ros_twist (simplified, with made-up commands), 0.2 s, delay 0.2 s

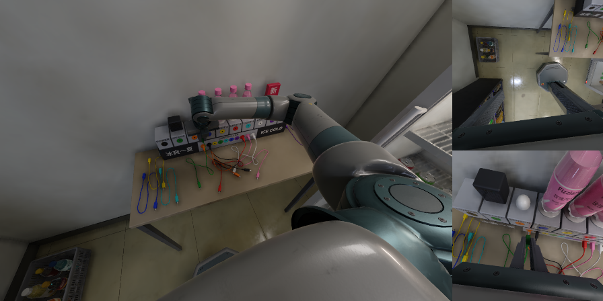R 639 -162 159, 41 -4 -91, -10 -99 0, 12. L 406 477 505, -12 -4 -99, 3 -100 3, 128. Base. Head -27 50. Camera 124 -33 684, 58 -29 -76, -45 -89 0

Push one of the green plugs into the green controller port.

right_twist: {linear: {x: 0.003, y: -0.151, z: -0.147}, angular: {x: -0.01, y: 0.00, z: -0.08}}
right_gripper: {position: 0.000}
left_twist: {linear: {x: -0.001, y: -0.002, z: 0.001}, angular: {x: 0.00, y: 0.00, z: 0.00}}
left_gripper: {position: 0.128}
cmd_vel: {linear: {x: 0.000, y: 0.000}, angular: {z: 0.00}}
head: {pan: 0.00, tilt: 0.00}
